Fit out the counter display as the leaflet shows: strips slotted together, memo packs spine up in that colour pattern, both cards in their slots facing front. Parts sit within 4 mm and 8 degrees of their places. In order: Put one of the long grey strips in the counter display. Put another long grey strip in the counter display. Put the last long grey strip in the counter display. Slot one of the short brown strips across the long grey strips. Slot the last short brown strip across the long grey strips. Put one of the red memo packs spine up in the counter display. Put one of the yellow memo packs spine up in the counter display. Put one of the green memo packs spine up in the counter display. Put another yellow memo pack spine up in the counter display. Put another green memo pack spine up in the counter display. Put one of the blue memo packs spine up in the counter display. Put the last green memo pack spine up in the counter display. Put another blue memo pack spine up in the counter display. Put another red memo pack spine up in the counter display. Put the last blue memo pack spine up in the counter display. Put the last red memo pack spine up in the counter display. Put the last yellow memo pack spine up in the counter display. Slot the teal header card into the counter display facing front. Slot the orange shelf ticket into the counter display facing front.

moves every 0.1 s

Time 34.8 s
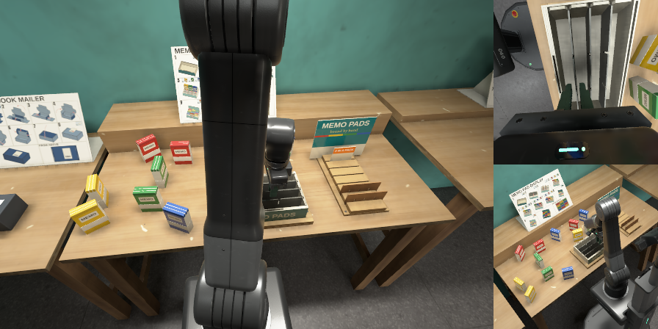C545 R522647371500600500488500599014e499514322 E494544

R549497512500500499516
R553500513
R555501512
R555501511500500500500
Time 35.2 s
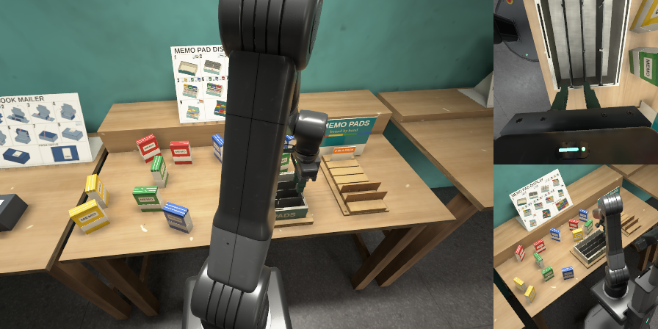C545 R541647376500600500488500599030e508518328 E494544

R555500512
R555500512
R555501512
R554500512
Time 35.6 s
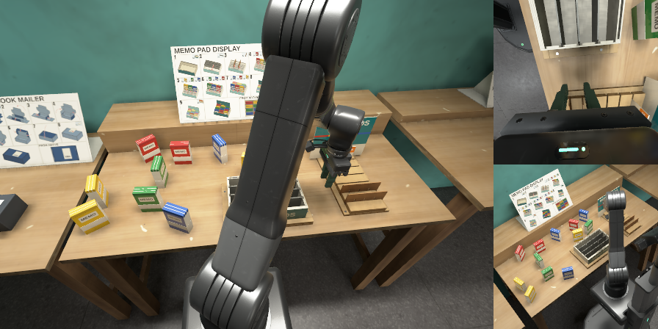C545 R568647382499600500488500599030e521524335 E494544

R554500512
R554500512
R548500510
R539499508
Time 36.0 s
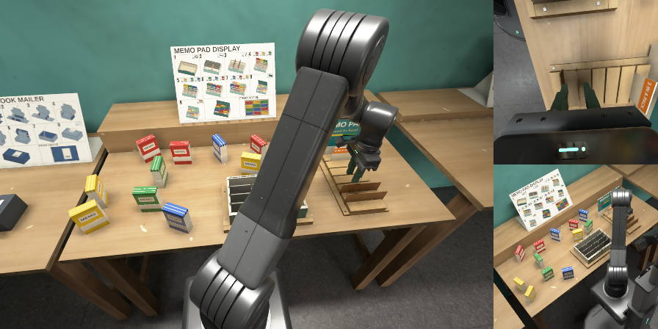C545 R590647388499600500488500599030e534532341 E494544

R525499505
R510499502
hold
hold
